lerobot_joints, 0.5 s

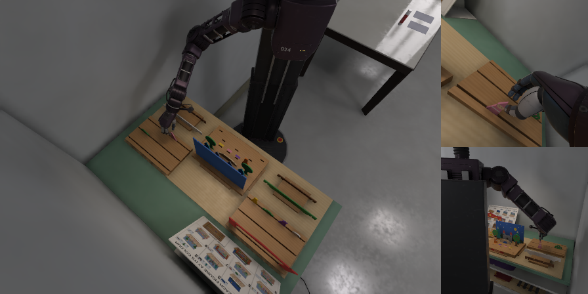R joints -28 46 15 93 26 -40 36, 334 -491 967, 5 -2 -100, 85 -52 5, 17, tips 13 25 104, 20 54 106, 6 54 105, -8 34 56, -18 33 50. Torso joints 915. Base. Camera 846 -175 1953, -42 -6 -90, -14 99 0
{"j1.pos": -27.9, "j2.pos": 45.6, "j3.pos": 14.8, "j4.pos": 92.9, "j5.pos": 26.2, "j6.pos": -39.5, "j7.pos": 36.1, "grip.pos": 21, "thumb_x.pos": 12.6, "thumb_y.pos": 24.9, "thumb_z.pos": 104.4, "index_x.pos": 20.2, "index_y.pos": 53.9, "index_z.pos": 105.8, "middle_x.pos": 5.7, "middle_y.pos": 54.2, "middle_z.pos": 105.3, "ring_x.pos": -8.0, "ring_y.pos": 34.0, "ring_z.pos": 55.9, "little_x.pos": -18.3, "little_y.pos": 33.2, "little_z.pos": 50.4, "t1.pos": 914.9, "forward.pos": 0.0, "left.pos": 0.0, "turn_left.pos": 0.0}

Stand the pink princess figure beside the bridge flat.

{"j1.pos": -21.4, "j2.pos": 41.7, "j3.pos": 8.9, "j4.pos": 81.2, "j5.pos": 24.0, "j6.pos": -31.7, "j7.pos": 32.9, "grip.pos": 8, "thumb_x.pos": 12.6, "thumb_y.pos": 29.9, "thumb_z.pos": 104.5, "index_x.pos": 20.2, "index_y.pos": 46.9, "index_z.pos": 105.8, "middle_x.pos": 5.7, "middle_y.pos": 49.2, "middle_z.pos": 105.3, "ring_x.pos": -8.0, "ring_y.pos": 34.0, "ring_z.pos": 55.9, "little_x.pos": -18.2, "little_y.pos": 33.2, "little_z.pos": 50.5, "t1.pos": 915.0, "forward.pos": 0.1, "left.pos": 0.1, "turn_left.pos": 0.0}
